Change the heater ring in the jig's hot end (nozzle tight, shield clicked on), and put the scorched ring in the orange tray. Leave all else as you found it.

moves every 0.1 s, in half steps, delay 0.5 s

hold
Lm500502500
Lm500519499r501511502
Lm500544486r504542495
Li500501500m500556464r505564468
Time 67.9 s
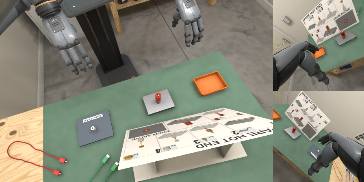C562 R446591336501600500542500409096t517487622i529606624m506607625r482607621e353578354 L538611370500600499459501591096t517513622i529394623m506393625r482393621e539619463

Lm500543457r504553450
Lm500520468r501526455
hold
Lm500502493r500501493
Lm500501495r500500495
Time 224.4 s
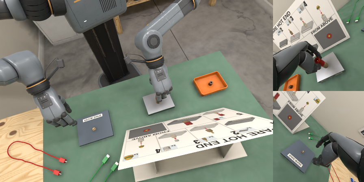C562 R429622292502600495542495409024t517518623i526574625m506544575r487541567e339553353 L509638315502600495466505594004t509467622i525439624m506455564r486457557e559584411

L500488500e500496500
L500492500t516464482e500496500
Le500496500
hold
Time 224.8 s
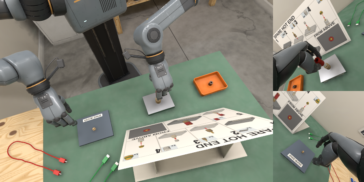C562 R429622292502600495542495409024t517518623i526574625m506544575r487541567e339554353 L509630315502600495466505594004t509467622i525439624m506455564r486457557e560580411

hold
L498510500
L498522502
L500530502
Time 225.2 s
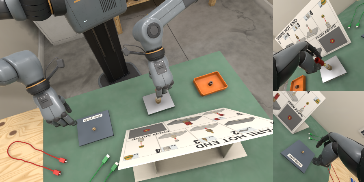C562 R429622292502600495542495409024t517518623i526574625m506544575r487541567e339554353 L510627315502600495466505594004t510468622i525439624m506455564r486457557e560579411

L500532500
L500532500
L500530500
L500526500
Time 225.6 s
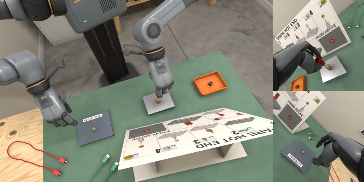C562 R429622292502600495542495409024t517518623i526574625m506544575r487541567e339553353 L509629315502600495466505594005t512468623i525439624m506455564r486457557e560580411

L500522502
L500516502
L500514500
L500516500
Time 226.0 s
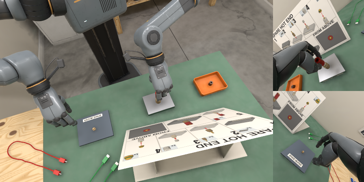C562 R429622292502600495542495409024t517518623i526574625m506544575r487541567e339553353 L509636315502600495466505594005t512468623i525439624m506455564r486457557e559584411

L500520500
hold
hold
hold
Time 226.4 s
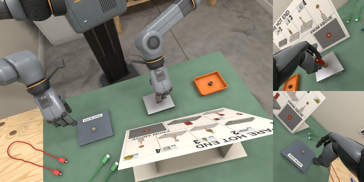C562 R429622292502600495542495409024t517518623i526574625m506544575r487541567e339553353 L509639315502600495466505594005t512468623i525439624m506455564r486457557e559586411

L502510500
L502504500
L502500500
L502496500
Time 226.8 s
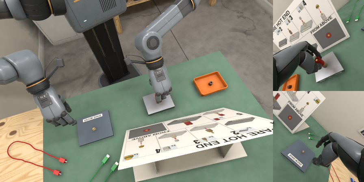C562 R429622293502600495542495409024t517518623i526574625m506544575r487541567e339553353 L509640315502600494466506594005t512468622i525439624m506455564r486457557e559586411

L500492500
L500492500
hold
hold
Lt515463482i498534481
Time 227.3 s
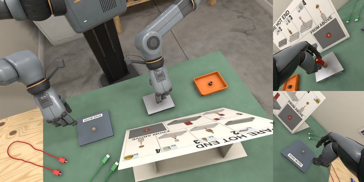C562 R429622292502600495542495409024t517518623i526574625m506544575r487541567e339554353 L509639315502600495466505594005t512468622i525439624m506455564r486457557e559586411

hold
L500498502
L500486500e502484500
L498472500
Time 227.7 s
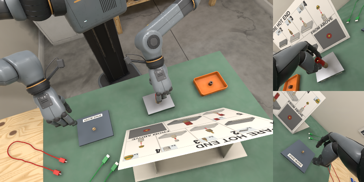C562 R429622292502600495542495409024t517518623i526574625m506544575r487541567e339553353 L509638315502600495466505594005t512468622i525439624m506455564r486457557e559585411

L498460500t509462482
L498458500
L500466500
L500480500
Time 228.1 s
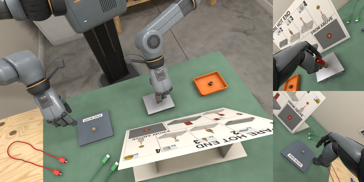C562 R429622292502600495542495409024t517518623i526574625m506544575r487541567e339553353 L510638315502600495466505594006t516469623i525438624m506455564r486457557e559584411

L500486500
L500492500
L502496500
hold
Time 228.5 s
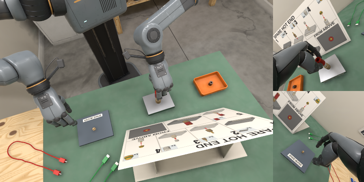C562 R429622292502600495542495409024t517518623i526574625m506544575r487541567e339554353 L509630315502600495466505594006t516469623i525438624m506455564r486457557e560580411

hold
Lt509462482
hold
hold
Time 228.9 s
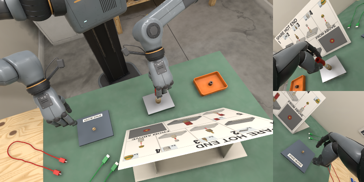C562 R429622292502600495542495409024t517518623i526574625m506544575r487541567e339554353 L509627315502600495466505594006t515469623i525438624m506455564r486457557e560579411

L500508502
L500518502
L500524502
L500526500
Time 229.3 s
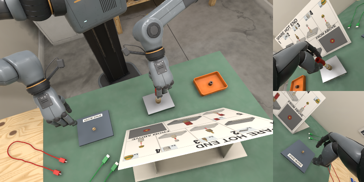C562 R429622292502600495542495409024t517518623i526574625m506544575r487541567e339554353 L509627315502600495466505594006t515469623i525438624m506455564r486457557e560579411

L500528500
L500528500
L500526500
L500526502
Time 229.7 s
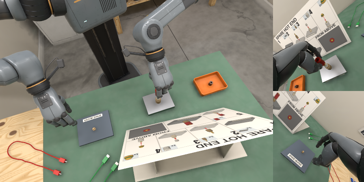C562 R429622292502600495542495409024t517518623i526574625m506544575r487541567e339554353 L509630315502600495466505594006t514469623i525438624m506455564r486457557e560581411

L500520502
L500514500
L500512500t509463482e500500500
L500514500
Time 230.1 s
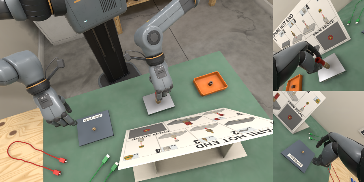C562 R429622292502600495542495409024t517518623i526574625m506544575r487541567e339554353 L510636315502600495466505594006t514469623i525438624m506455564r486457557e559584411

L502518502
L502520502
L502520502
hold
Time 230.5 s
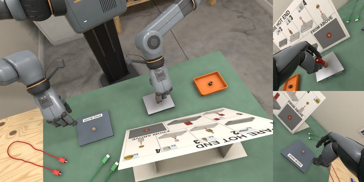C562 R429622292502600495542495409024t517518623i526574625m506544575r487541567e339553353 L510639315502600495466505594005t513468623i525438624m506455564r486457557e559585411

L504518501t514464483
hold
hold
L504510501
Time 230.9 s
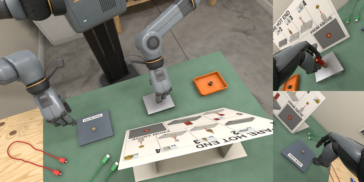C562 R429622292502600495542495409024t517518623i526574625m506544575r487541567e339553353 L509640315502600494466506594004t510467622i525439624m506455564r486457557e559586411

L504504501
L504500501
L502496502
L502494502
L502492500t515464482
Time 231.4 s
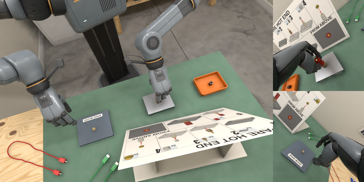C562 R429622292502600495542495409024t517518623i526574625m506544575r487541567e339553353 L509640315502600494466506594004t510467622i525439624m506455564r486457557e559586411

hold
L502492502
hold
hold
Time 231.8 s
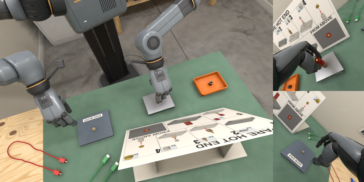C562 R429622292502600495542495409024t517518623i526574625m506544575r487541567e339553353 L509640315502600495466505594004t510468622i525439624m506455564r486457557e559585411

L500498502
hold
L500498502
hold
L500500502500500500500
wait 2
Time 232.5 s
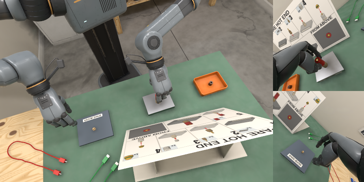C562 R429622292502600495542495409024t517518623i526574625m506544575r487541567e339553353 L509640315502600495467505594005t511468622i525438624m506455564r486457557e559585411

hold
L500500500500500500500
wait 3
L500494502500496500500t512470488i498528486
L502492502500494500500t505488497i499511496
L502490500500494500500t500501500i500500499
L502490502500494500500t500501500i500499500
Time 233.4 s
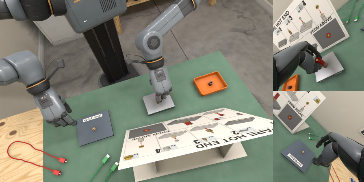C562 R429622292502600495542495409024t517518623i526574625m506544575r487541567e339553353 L509640315502600495467506594005t511468622i525438624m506455564r486457557e559586411

L500492502500494500500t500501500i500498500
L500494500t501501499i500498500
L500484500t501505500i500496500m500500501r500500501
L502468500500502500500t504513500i501488500m500501505r500501505
L504448501500504500500t505517501i502484501m500500506
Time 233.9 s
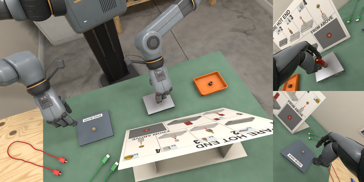C562 R429623292502600495542495409024t517518623i526574625m506544575r487541567e339553353 L510639315502600495464505593008t511470623i525437624m506455564r486457557e559585411

L512434502500506500500t504517501i502483501m500500506r500501505
L536434506500506500500i501491500m500500506r500501505
L560444508t501505500e519460541
L579456513502502500500m500501504r500501504e521464553
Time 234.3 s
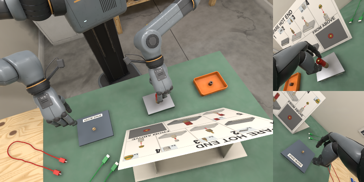C562 R429622292502600495542495409024t517518623i526574625m506544575r487541567e339553353 L510636315502600495462505592013t512473622i525433624m506455564r486457557e559584411

L587464514e518470556
L586472514500500500500e513474553
L575474510e509482543
L556480507e505486530
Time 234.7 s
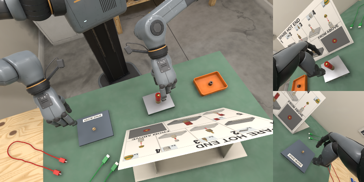C562 R429622292502600495542495409024t517518623i526574625m506544575r487541567e339553353 L515623316502600495466506594039t516491624i527416625m506456572r487459564e562576417

L536488506e503494520
L519494503e502498510
hold
hold
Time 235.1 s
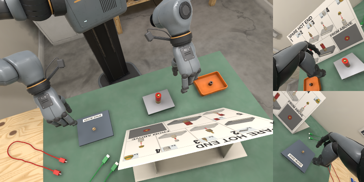C562 R429622292502600495542495409024t517518623i526574625m506544575r487541567e339553353 L535615319502600495466505594039t516492623i527416625m506456575r487460567e565571428

hold
hold
hold
hold
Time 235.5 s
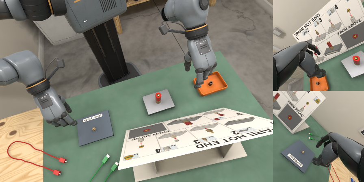C562 R429622292502600495542495409024t517518623i526574625m506544575r487541567e339553353 L540613320502600495466505594039t516492623i527416625m506456575r487460567e565570430

hold
hold
hold
hold
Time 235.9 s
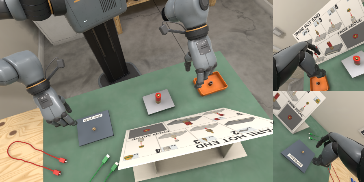C562 R429622292502600495542495409024t517518623i526574625m506544575r487541567e339553353 L540613319502600495466505594039t516492623i527416625m506456575r487460567e565570430

hold
hold
hold
